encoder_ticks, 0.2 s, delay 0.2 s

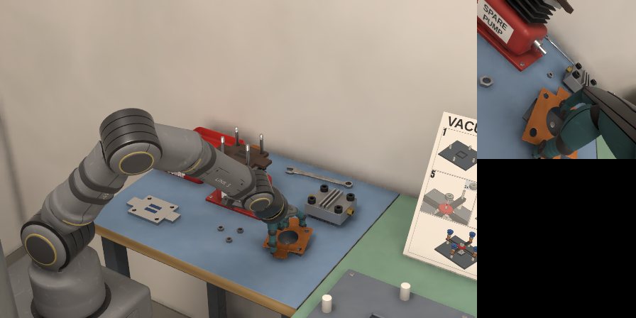R joints 79 33 46 115 0 11 -40, 452 -225 834, 0 0 -100, 100 -8 0, 45, tips 12 5 106, 17 35 53, 3 89 104. Torso joints 489. Camera -676 -940 1847, 69 50 -52, 57 -82 -4
2949,2419,2570,3359,2053,2170,1593,45,12,5,106,17,35,53,3,89,104,489

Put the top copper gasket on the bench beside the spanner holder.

2949,2418,2571,3359,2053,2170,1593,61,21,0,106,17,35,53,3,110,97,490
